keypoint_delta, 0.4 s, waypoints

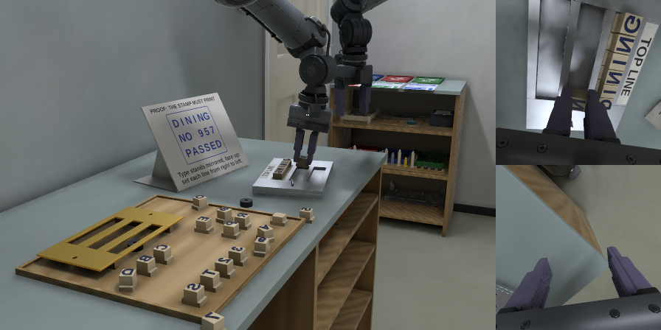R 286 269 1472, 0 100 0, 87 0 48, 74. L 129 337 1226, -13 99 3, -96 -14 24, 20. Base. Camera 382, 0 28 96, 100 1 0

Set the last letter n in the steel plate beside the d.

R500500500 L492504502528506495510499499 B500500500
